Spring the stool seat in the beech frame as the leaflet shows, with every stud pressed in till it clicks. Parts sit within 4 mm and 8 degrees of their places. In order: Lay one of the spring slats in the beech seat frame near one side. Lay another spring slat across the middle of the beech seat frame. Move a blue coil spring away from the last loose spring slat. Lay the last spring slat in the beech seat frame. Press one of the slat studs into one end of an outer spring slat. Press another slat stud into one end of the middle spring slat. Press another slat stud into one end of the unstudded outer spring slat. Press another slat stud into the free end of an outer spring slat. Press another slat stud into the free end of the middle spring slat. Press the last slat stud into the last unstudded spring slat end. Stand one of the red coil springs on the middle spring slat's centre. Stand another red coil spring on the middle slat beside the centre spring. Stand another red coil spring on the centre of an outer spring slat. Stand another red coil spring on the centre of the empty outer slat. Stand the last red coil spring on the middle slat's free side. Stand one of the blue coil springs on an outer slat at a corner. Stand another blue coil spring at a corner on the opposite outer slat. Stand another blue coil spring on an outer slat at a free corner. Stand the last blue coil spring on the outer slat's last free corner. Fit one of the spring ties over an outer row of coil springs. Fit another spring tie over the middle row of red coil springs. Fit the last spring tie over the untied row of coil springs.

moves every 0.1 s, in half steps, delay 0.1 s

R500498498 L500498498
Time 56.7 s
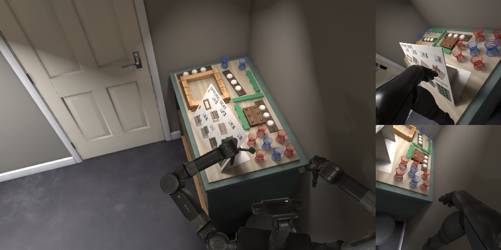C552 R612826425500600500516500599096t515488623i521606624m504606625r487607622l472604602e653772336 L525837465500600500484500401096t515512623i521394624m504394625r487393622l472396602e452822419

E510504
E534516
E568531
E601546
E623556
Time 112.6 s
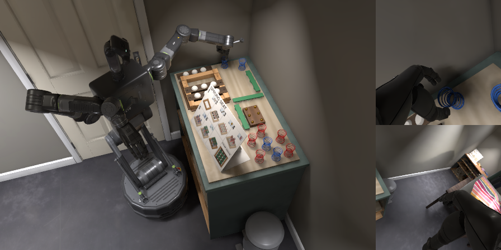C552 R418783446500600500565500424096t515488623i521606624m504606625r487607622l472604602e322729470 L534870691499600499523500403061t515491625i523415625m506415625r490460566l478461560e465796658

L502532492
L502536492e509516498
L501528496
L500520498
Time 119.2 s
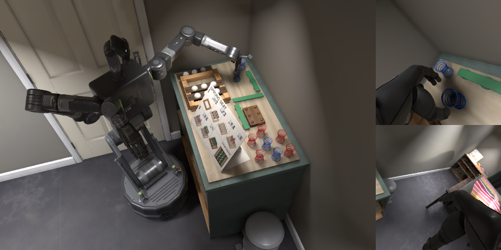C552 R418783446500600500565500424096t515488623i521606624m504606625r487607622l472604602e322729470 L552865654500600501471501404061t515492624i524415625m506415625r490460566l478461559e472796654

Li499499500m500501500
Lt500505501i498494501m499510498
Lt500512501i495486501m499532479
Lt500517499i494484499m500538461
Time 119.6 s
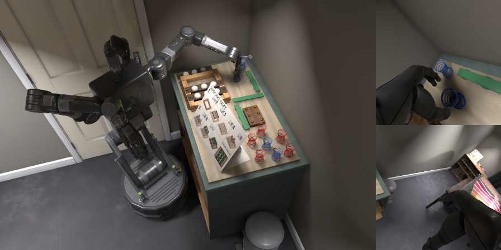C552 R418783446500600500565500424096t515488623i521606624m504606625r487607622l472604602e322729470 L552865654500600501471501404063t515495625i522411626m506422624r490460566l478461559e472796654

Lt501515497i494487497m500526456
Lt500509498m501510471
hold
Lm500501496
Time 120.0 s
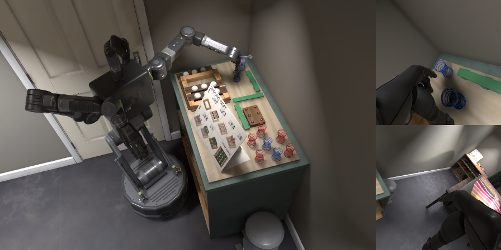C552 R418783446500600500565500424096t515488623i521606624m504606625r487607622l472604602e322729470 L552865654500600501471501404071t515512623i516395624m506456577r490460566l478461559e472796654

hold
Lm500500499
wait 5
L478504508502506502500t500493502i499508502
L455514522503512507500t500488502i499514502
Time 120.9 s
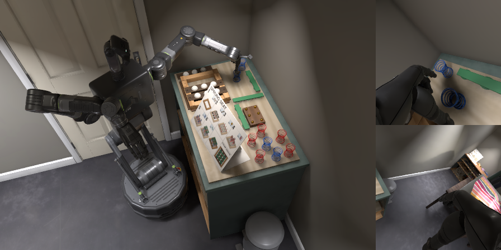C552 R418783446500600500565500424096t515488623i521606624m504606625r487607622l472604602e322729470 L552865654500600501471501404071t515512623i516395624m506457574r490460566l478461559e472796654

L428522537504516511500t501485501i500517497
L414528543504522513500t500489498i500512493
L403532549505526515500t500492493i500510486e418484533
L399534550509530516500t500491487i501510486e419480527
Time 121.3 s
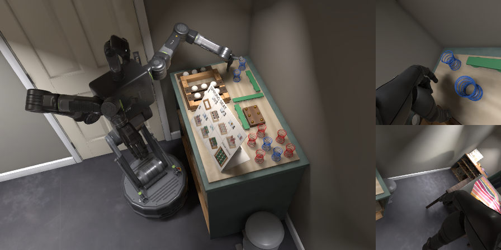C552 R418783446500600500565500424096t515488623i521606624m504606625r487607622l472604602e322729470 L537870662493600504459500409045t515496624i515415620m506457574r490460566l478461559e462794659

L399534550511530518500t501490484i501504492e423478522
L399534550511532518500t500495491i501503496e426476516
L399532548511530516500t500495494
L399534548511530514500t499498500i500502499
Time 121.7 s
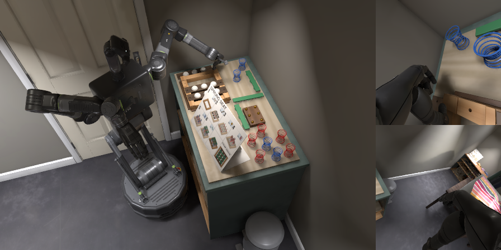C552 R418783446500600500565500424096t515488623i521606624m504606625r487607622l472604602e323729470 L517877673483598513440500420031t516485609i516422608m506457574r490460566l478461559e446789664

L408530543510526512500t500498498e453460501
L419526539508520510500t500499500i500502499e476452495
L437520529507514507500t501496499i501505498m500500498r500500498l501500498e495454493
L451516521505510505500t500499499i500500499m500499500r500500501l501500500e503466493
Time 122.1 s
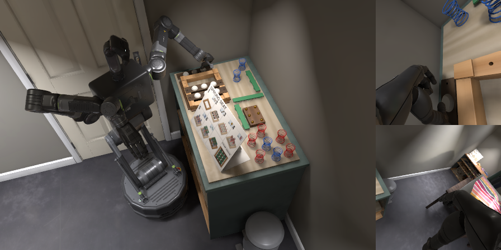C552 R417783446500600500565500424096t515488623i521606624m504606625r487607622l472604602e323729470 L499883682478595523428500431027t516483607i516425607m506457574r490460566l478461559e437782664

L471508511503506505500t500500499i499498501r500500501
Li499497501m500500501l500500501
Lt500501500
L500496498
hold
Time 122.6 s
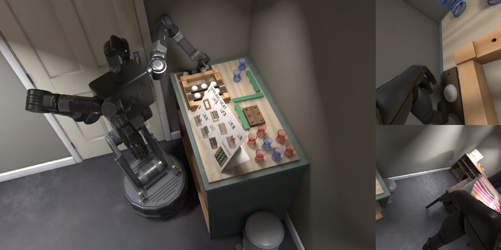C552 R418783446500600500565500424096t515488623i521606624m504606625r487607622l472604602e323729470 L494885684477594525425500434027t516482607i516424608m506456574r490460566l479461559e438778663

hold
L501514496500500498500e512506500
L499530494e529512499
L499538494e531518500
L501532496e518522501
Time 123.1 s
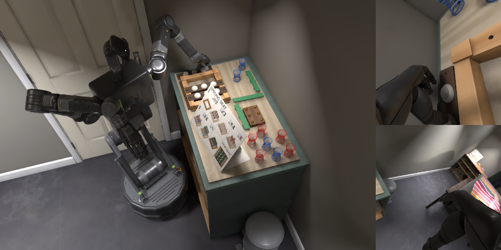C552 R418783446500600500565500424096t515488623i521606624m504606625r487607622l472604602e323729470 L494889684478594525425500434027t516482607i516424608m506456574r490460566l479461559e440779663

L500524498
L498516498
L498510498
L500504498
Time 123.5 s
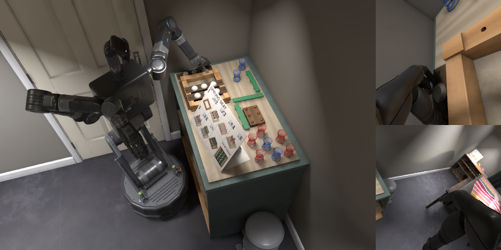C552 R418783446500600500565500424096t515488623i521606624m504606625r487607622l472604602e323729470 L494894684478594525425500434027t516482607i516424608m506456574r490460566l479461559e443782663

L501504496
hold
hold
Lt501495500i500504501
hold
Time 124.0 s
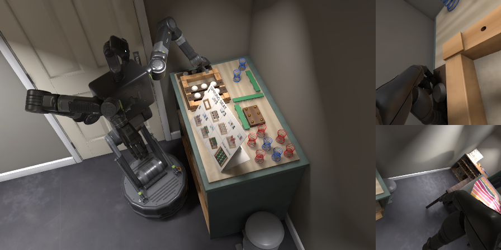C552 R417783445500600500565500424096t515488623i521606624m504606625r487607622l472604602e323729470 L494894684478594526425501433027t516482606i516424607m506456574r490460566l479461559e443783663

Li500505501
Lt500501500
Li500505501
Li500501500
Lt500497500i500502500m500500499r500500499l500500499
Lt501496499i501502499m500500497r500500497l500500497
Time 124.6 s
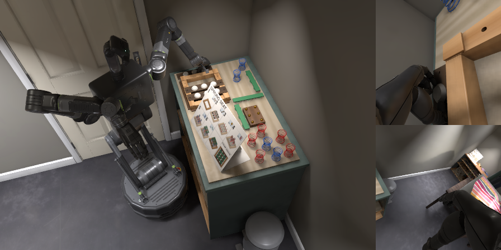C552 R418783446500600500565500424096t515488623i521606624m504606625r487607622l472604602e323729470 L494894684478594526425501433024t516481606i517428607m506456574r490460566l479461559e443783663

L505504497i501503500
L515502499m500500497r500500497
L528502501i500504500m500500497r500500497l500499498
L538504505m500500497
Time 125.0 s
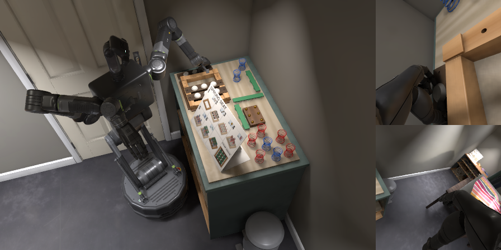C552 R417783445500600500565500424096t515488623i521606624m504606625r487607622l472604602e323729470 L495894684478594526425501433023t516480606i517428607m506456571r490460563l479461557e444783663

L544504506
L546504505t501497499m500500498r500499499l500500499
L550504506
L551502508
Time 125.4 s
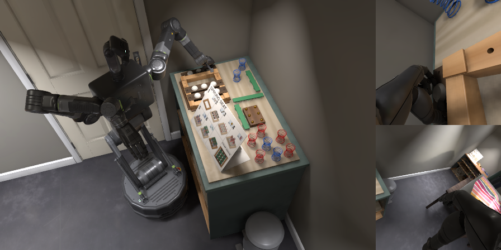C552 R417784445500600500565500424096t515488623i521606624m504606625r487607622l472604602e323729470 L503894686478594526425501433023t516480606i517428607m506456568r490459561l478460555e449784662

L555502509
L557504509
L558504507
L560502507
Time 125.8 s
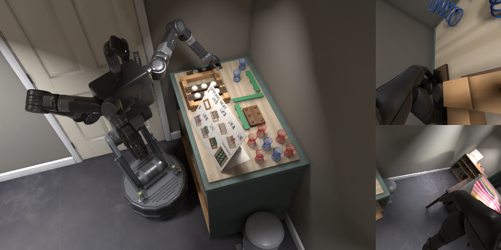C552 R417783445500600500565500424096t515488623i521606624m504606625r487607622l472604602e323729470 L513894688478594526425500433023t516480606i517428607m506456567r490459560l478460555e457786660

L560502507
L560504507
L558502507
L556502507
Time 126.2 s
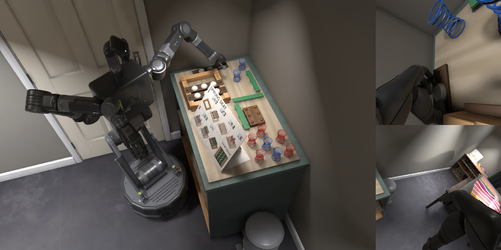C552 R417783445500600500565500424096t515488623i521606624m504606625r487607622l472604602e323729470 L524894691478594526425500433023t516480606i517428607m506456567r490459560l478460555e465788657

L554502506
L550502505
L546502505
L542502504
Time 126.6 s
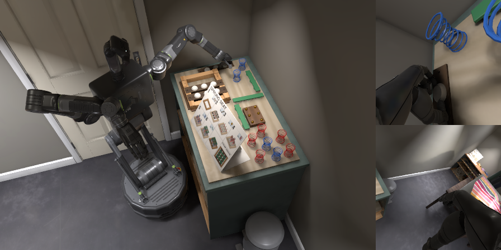C552 R418783446500600500565500424096t515488623i521606624m504606625r487607622l472604602e323729470 L534894692478594526425500434023t516480606i517428607m506456567r490459560l478460555e472791654

L538502503
L534502502
L526502501
L515502499
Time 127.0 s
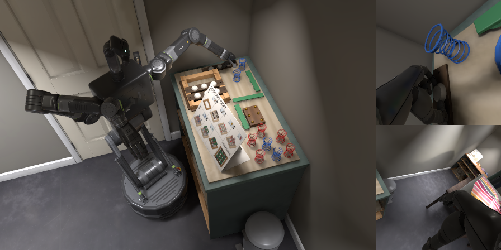C552 R417783445500600500565500424096t515488623i521606624m504606625r487607622l472604602e323729470 L541894694478594526425500433022t516480606i517428607m506456567r490459560l478460555e478794650

hold
hold
hold
L503500496t500498500i501503500
L503498496t500499500i500501500
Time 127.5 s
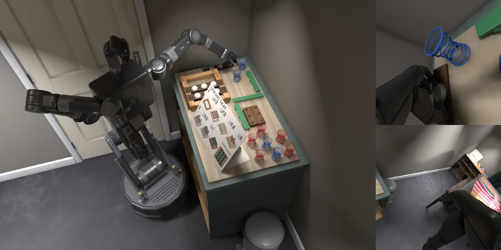C552 R417783446500600500565500424096t515488623i521606624m504606625r487607622l472604602e323729470 L542894694478594526425500433022t516480606i517428607m506456567r490459560l478460555e479795649

L501494496t500501500i500499500
L499492496t500502500i500498500
L499492496t500503500i500497500
L499488496t499507505i499492504m500500503r500500502l500500502
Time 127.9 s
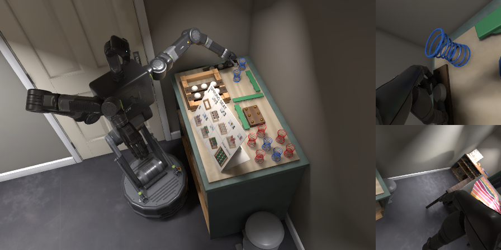C552 R418783446500600500565500424096t515488623i521606624m504606625r487607622l472604602e323729470 L542894694478594525425500434024t516481606i517427607m506456567r490459560l478460555e479794650

L498474498498494498500t499510510i498489510m500500505r500500503
L496460499497486495500t499508509m500500505
L494456497491474492500i500496506m500500504r500500502l500500502
L491462496488464488500t499501502i500499502r500500502
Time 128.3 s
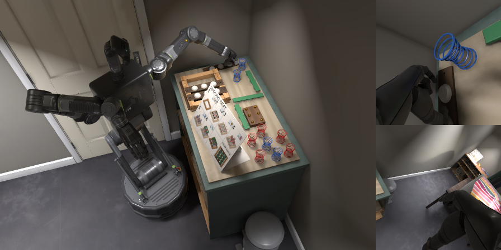C552 R418783446500600500565500424096t515488623i521606624m504606625r487607622l472604602e322729470 L542888694478595523429501429040t515491616i515415617m506456572r490459563l478460556e476793651

L487470495487456485500t500501501e475500516
L481480494487454483500r500501502l501501502e477500514
L477488494487456481500
L475494491489456482500
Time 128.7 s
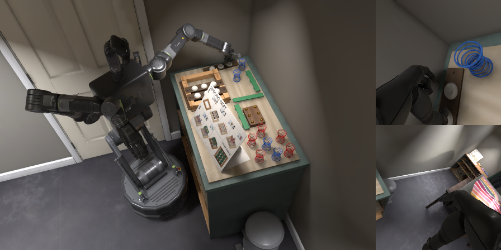C552 R418783446500600500565500424096t515488623i521606624m504606625r487607622l472604602e322729470 L539884693484598508453500412041t515492617i515415618m506456574r490460565l479461559e471791654

L475494491492454480500
L476496489494456480500
L473496491496456481500
L474498489496456479500
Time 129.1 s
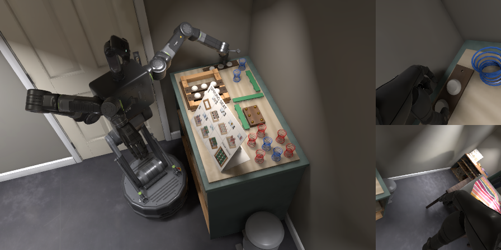C552 R418783446500600500565500424096t515488623i521606624m504606625r487607622l472604602e322729470 L535883691497600500482499402041t515492617i515415618m506456574r491460566l479461559e467790656

L474498489498454479500
L472498488500456480500
L468498486502456480500
L468498486502458480500e480506510
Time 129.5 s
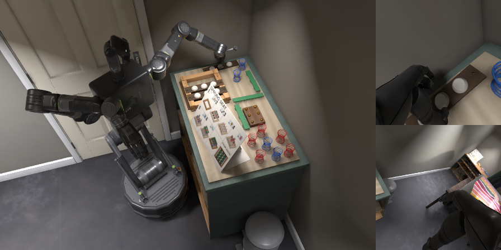C552 R418783446500600500565500424096t515488623i521606624m504606625r487607622l472604602e323729470 L530883690512599500512498401041t515492617i515415618m506456574r491460566l479461559e464789658

L480498488501472486500
hold
L498498498500498500500
hold
